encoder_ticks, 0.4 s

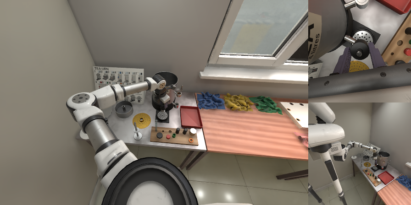R joints -44 90 100 105 92 67 -1, 753 -115 152, 11 -20 -97, -87 -50 0, 39. Torso joints 672. Base. Camera 249 -6 742, 67 -5 -74, -8 -100 0
1550,3076,3181,3238,3096,2812,2040,39,672,0,0,2048

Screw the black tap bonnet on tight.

1552,3072,3177,3223,3072,2818,2146,34,672,0,0,2048
